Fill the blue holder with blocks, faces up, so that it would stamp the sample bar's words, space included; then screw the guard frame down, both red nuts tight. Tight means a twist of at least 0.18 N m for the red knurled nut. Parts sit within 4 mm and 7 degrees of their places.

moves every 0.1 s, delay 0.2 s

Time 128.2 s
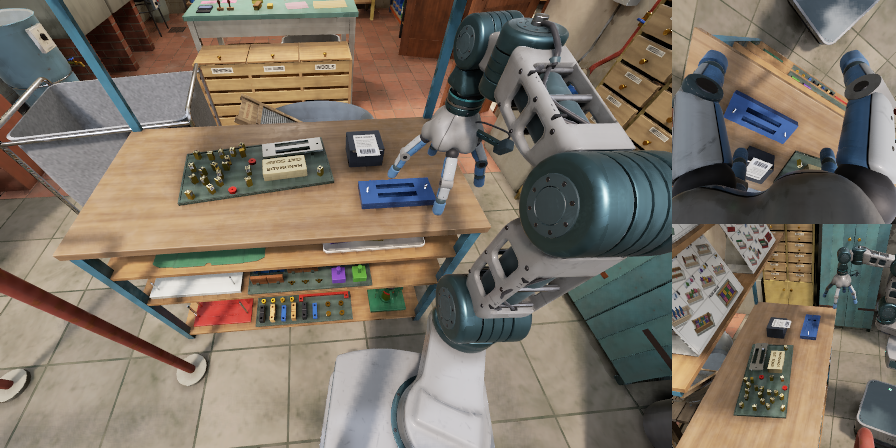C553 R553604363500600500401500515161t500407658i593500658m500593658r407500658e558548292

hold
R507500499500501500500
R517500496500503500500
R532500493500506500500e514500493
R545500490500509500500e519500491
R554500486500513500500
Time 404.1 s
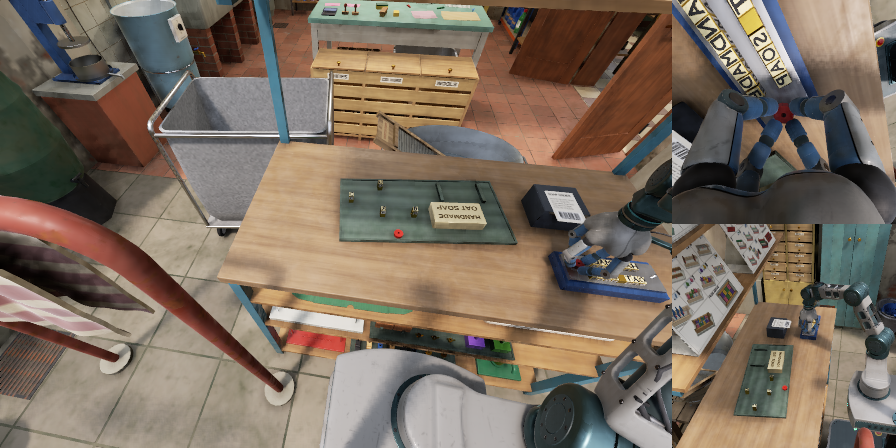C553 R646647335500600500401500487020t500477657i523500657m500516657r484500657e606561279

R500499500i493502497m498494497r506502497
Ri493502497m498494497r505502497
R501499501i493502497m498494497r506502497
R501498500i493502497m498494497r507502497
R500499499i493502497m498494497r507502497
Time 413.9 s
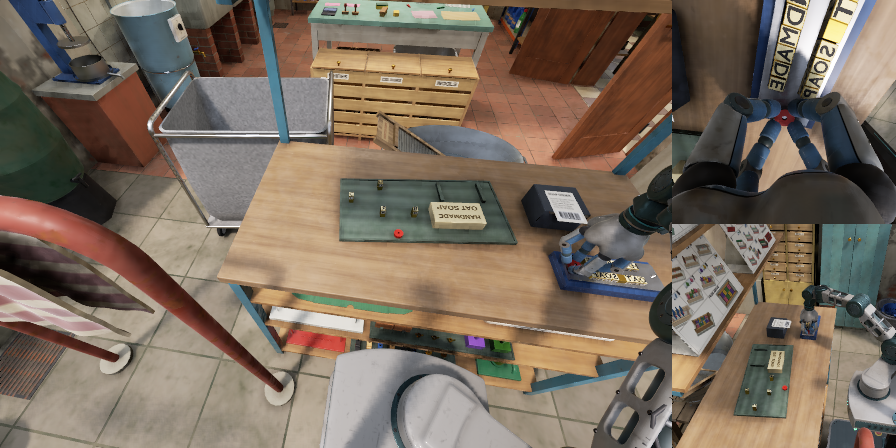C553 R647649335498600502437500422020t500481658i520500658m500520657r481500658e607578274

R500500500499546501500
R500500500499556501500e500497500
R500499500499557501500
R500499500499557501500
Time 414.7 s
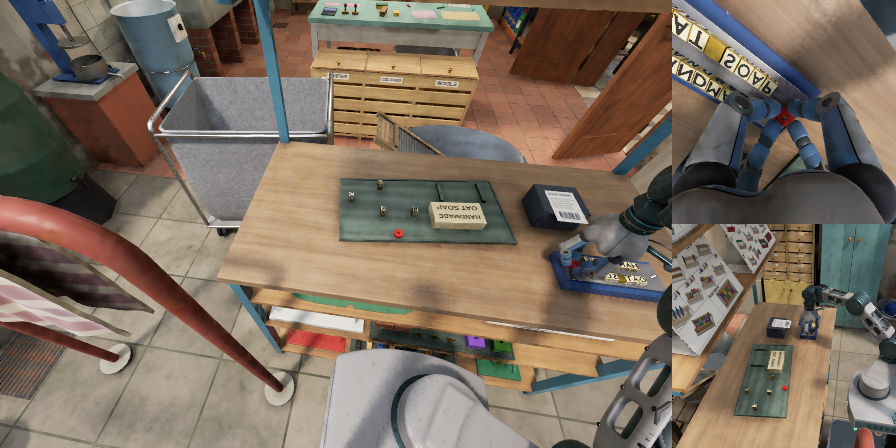C553 R647649335499600502407498538020t500481658i520500658m500520657r481500657e607575274

R499499500499557501500
R499499501499557501500e500498500
R499499501499557501500
R499499501499556501500
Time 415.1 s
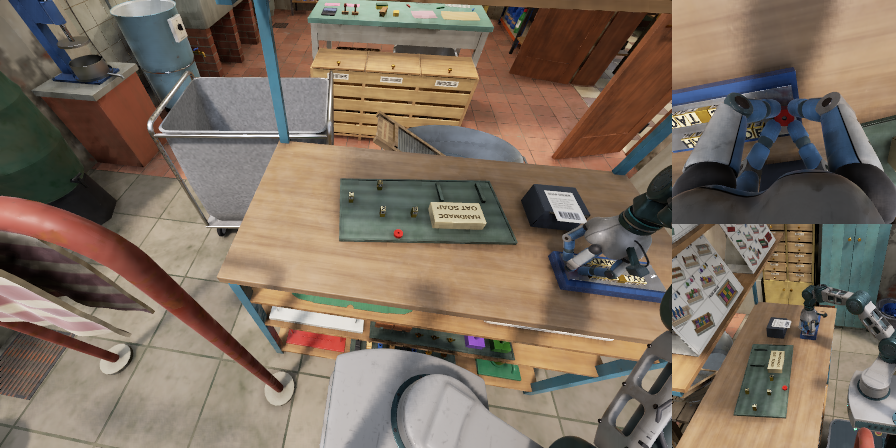C553 R647649334499600501466498594020t500481658i520500658m500520657r481500657e607574275

R500500501499556501500e500498499
R500499501500557501500
R499499501500557501500
R500499501499557501500e501498501
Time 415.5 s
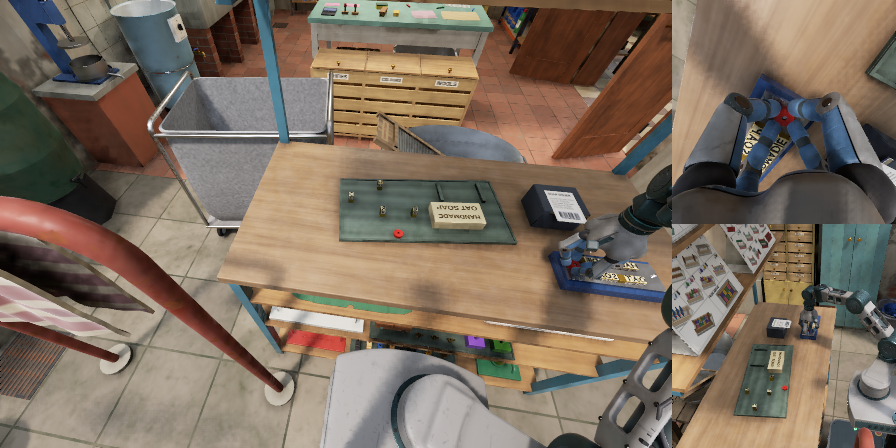C553 R647649335499600501548500588020t500481658i520500658m500520657r481500657e607573275

R500499501499556501500
R500499501500556500500
R500499501500557500500e499498499
R500499501499557501500
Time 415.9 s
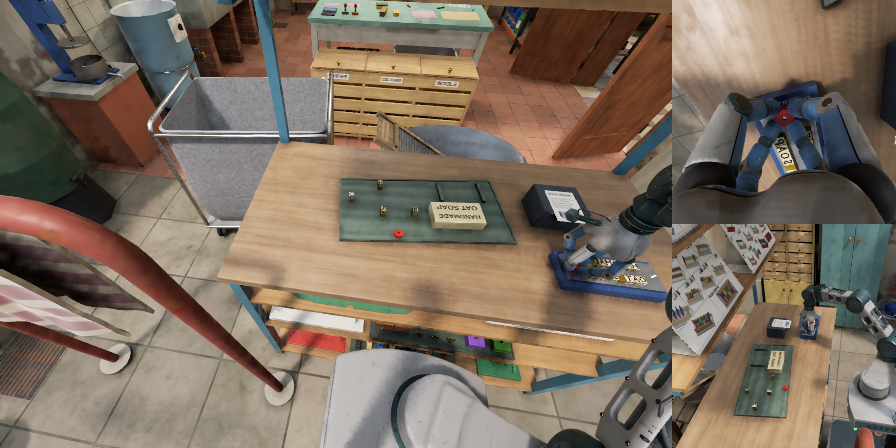C553 R647649334498600501597501523020t500481658i520500658m500520657r481500657e608572275

R500499501499557501500
R500499501500557500500e499499499
R500499501500557500500
R500499501500557501500
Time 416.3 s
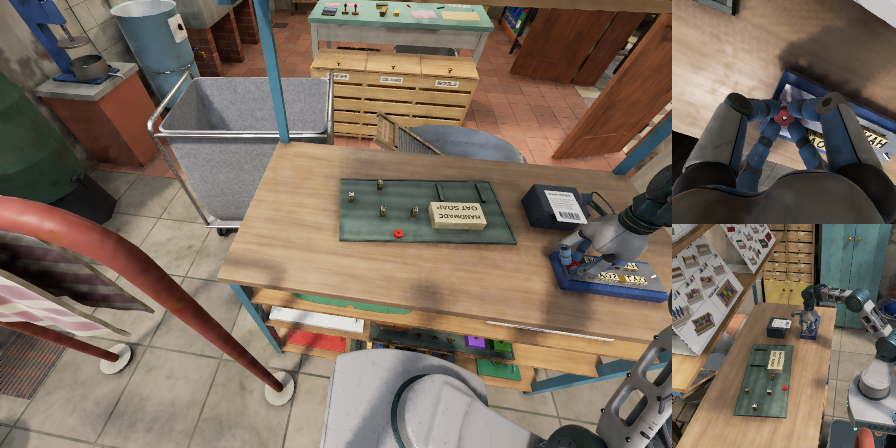C553 R647649334498600501582502442020t500481658i520500657m500520657r481500657e608571276

R500499501499557501500
R500499500499556500500e499500500
R500499500499553500500
R500499500500534500500
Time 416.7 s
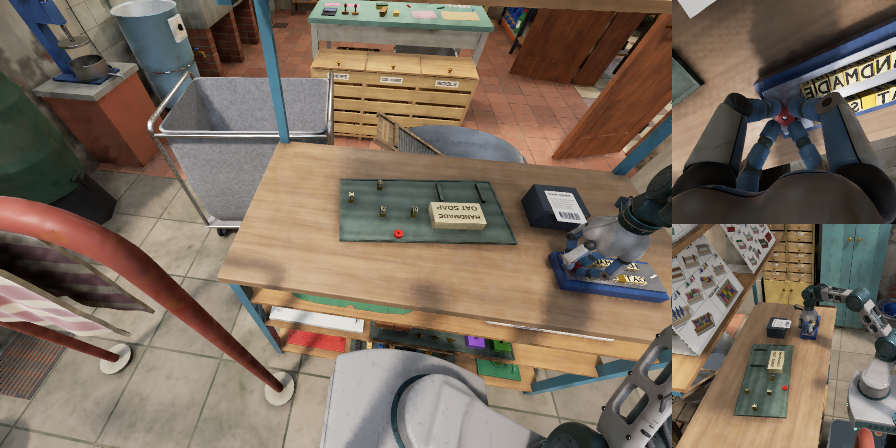C553 R647649335498600501511501401020t500481658i520500657m500520657r481500657e608570276

hold
hold
hold
R500499500500499500500t500503498i496500498m500496498r504500498
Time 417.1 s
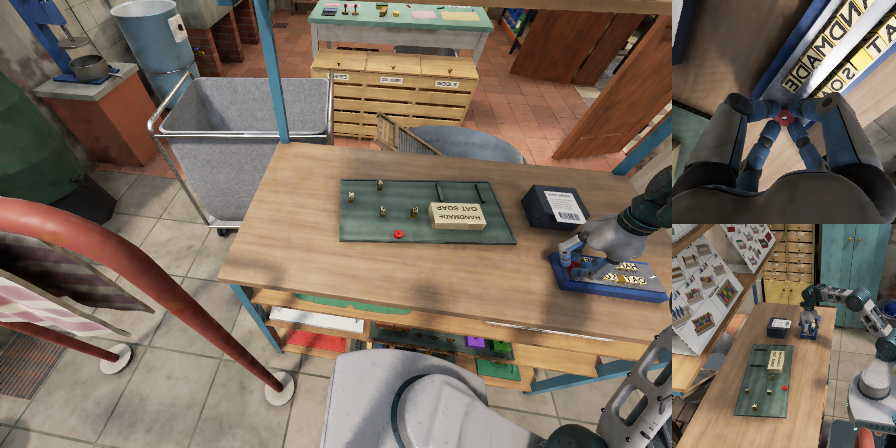C553 R647650335499600501472501404020t500481658i520500657m500520657r481500657e607570276

R500499500499497500500t500499500i501500500m500499500r499500500
R500499500499488499500t500498500i502500500m500502500r498500500
R500499500500477499500t500496500i504500500m500504500r496500500
R500496500501463500500t500496500i504500500m500504500r496500500
R500495500500451500500i502500500r497500500e499502498
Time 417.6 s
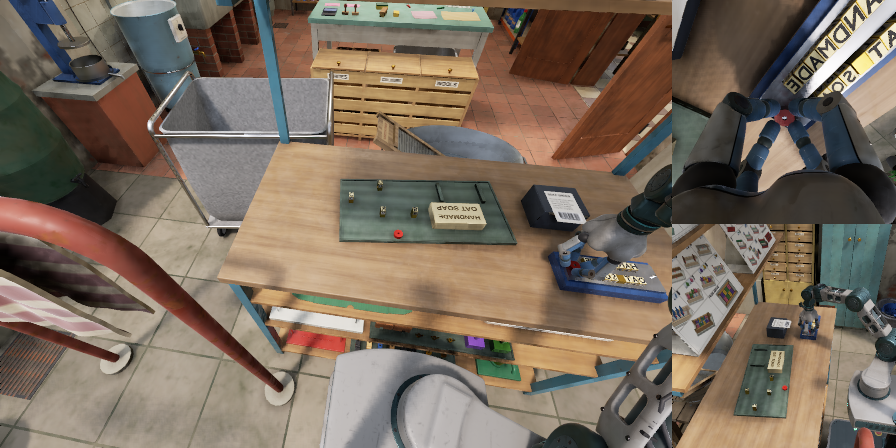C553 R647650335499600501479500402023t500480658i521500658m500521658r479500658e607570276

R500496499500445500500t500498500m500501500e500503499
R500498499500444500500e500502499
R501500500501444500500
R500501501501444500500
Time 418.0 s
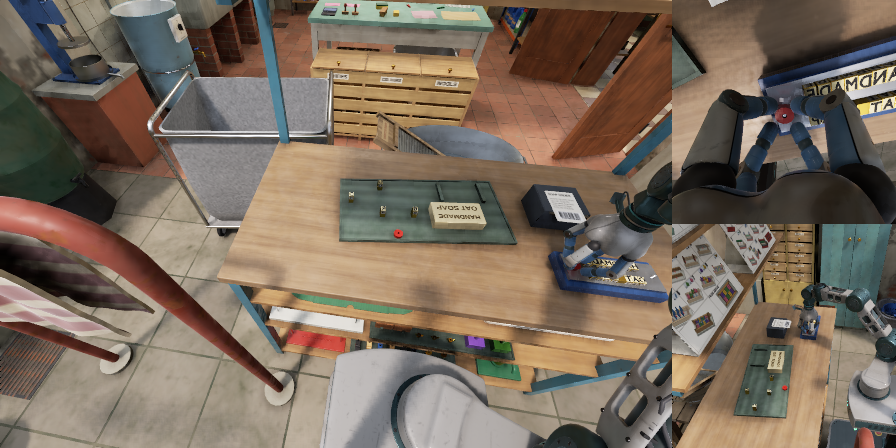C553 R647648335499600501544501410030t500476658i525500658m500525658r476500658e607570276

R499500500500444499500e499503501
R500500500500444499500
R500500500500444500500
R500500500501444500500
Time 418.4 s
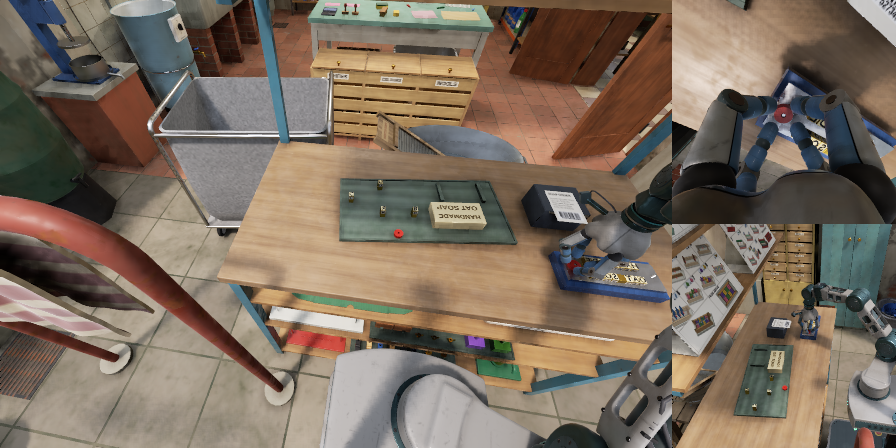C553 R647647335499600501596501472031t500475658i525500658m500525658r476500658e607570275

R500500500501444500500e500503498
R500499500500445499500
R500500500500445499500
R499500500500444500500e500501500
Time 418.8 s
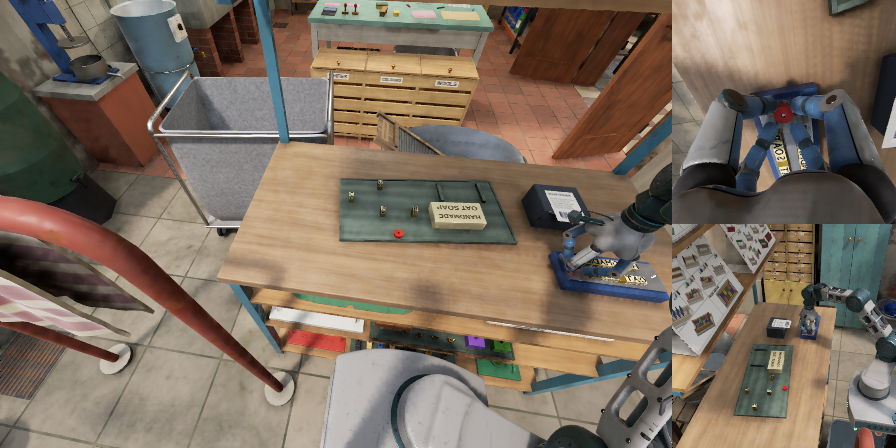C553 R647647335499600501585500553031t500475658i525500658m500525658r476500658e607570275

R500500500500444500500
R500500500501444499500e500502500
R500500501501444499500
R500500500500444499500e499504500
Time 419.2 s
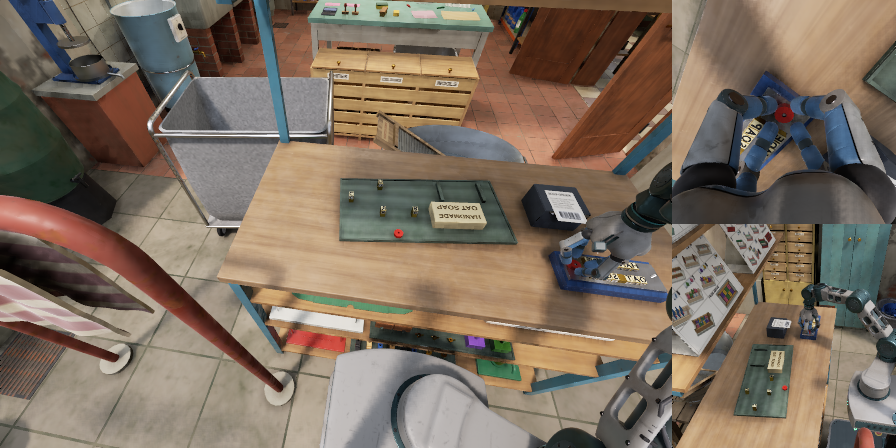C553 R647647335499600501519500598031t500475658i525500658m500525658r476500658e607571276

R500500500500444500500
R500500500500445500500
R500500500501445499500
R499500500501444499500e499503499
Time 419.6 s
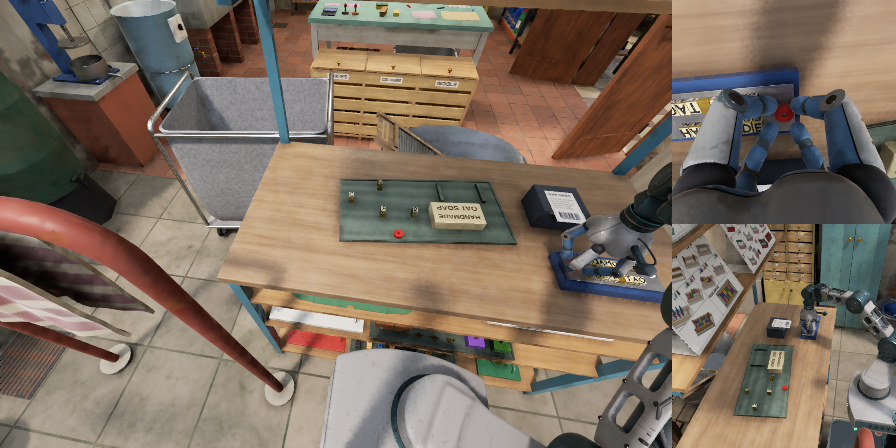C553 R647648335499600501440499580031t500475658i525500658m500525658r476500658e607573275

R499499500500444499500
R500500500500444500500
R500500500500444500500e501503500
R500501500501446499500
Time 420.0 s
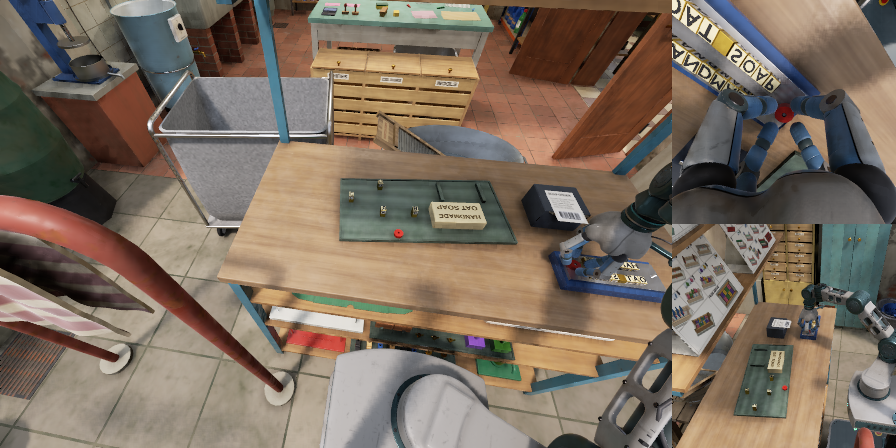C553 R647647335499600501401499510031t500475658i525500658m500525658r476500658e607573275

R500503500501458499500
R500506500500471500500
R500505500500485500500
hold
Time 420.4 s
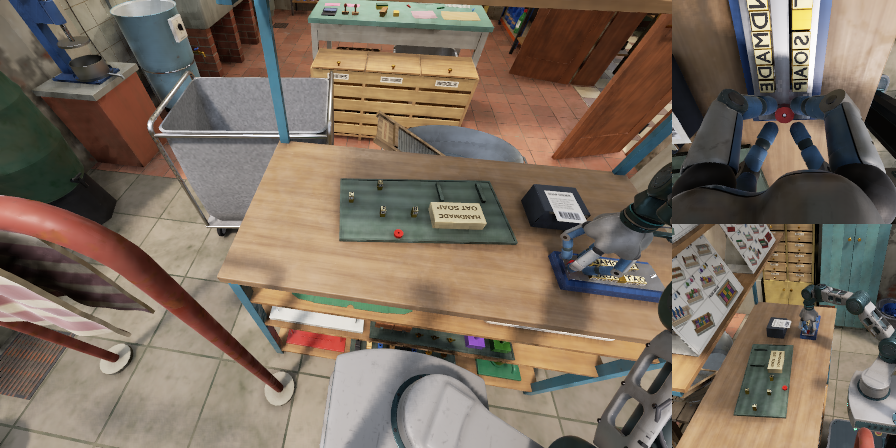C553 R647648335499600501420500439031t500475658i525500658m500525658r476500658e607574275

hold
hold
Rt500505500i494500500m500494500r505500500
R500500500
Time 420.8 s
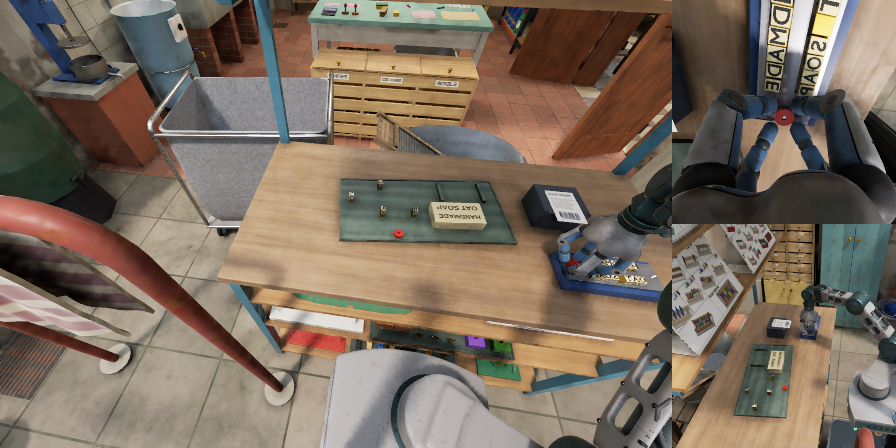C553 R647649335499600501429500429031t500475658i525500658m500525658r476500658e607574275

Rt500505500i494500500m500494500r506500500
Rt500503500i499500500m500499500r503500500
Rt500503498i494500497m500494497r505500497
Rt500506497i489500495m500489495r510500495
R500500500500504500500t500508496i486500493m500486493r513500493
